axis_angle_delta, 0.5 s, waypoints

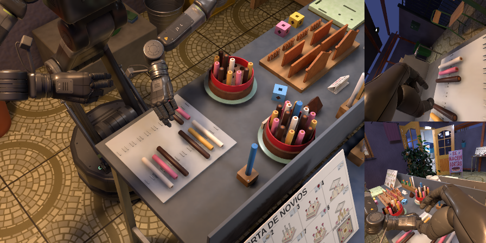R 412 -248 1156, -15 78 -61, 88 39 28, 24, tips 15 27 124, 23 66 126, 7 66 125, -10 40 66, -21 39 60. L 485 -81 905, 58 4 -82, -55 76 -35, 11, tips 16 -29 124, 15 -65 126, 6 -43 74, -10 -40 66, -21 -39 59. Base. Camera 1104 -602 1932, -45 42 -79, 68 73 0

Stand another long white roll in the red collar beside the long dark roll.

right position: 0.0 0.0 0.0; rotation: -0.28 -0.95 -0.13 0.1; thumb: 0.0 0.0 0.0; index: 0.0 0.0 0.0; middle: 0.0 -0.1 0.0; little: 0.0 0.0 0.0
left position: 1.4 -11.1 -4.6; rotation: 0.67 -0.30 -0.68 36.6; gripper: 1.1; thumb: 0.0 0.0 0.0; index: 0.0 0.0 0.0; middle: 0.0 0.0 0.0; ring: 0.0 0.0 -0.1; little: 0.0 0.0 0.0
base: 0.0 0.0 0.0
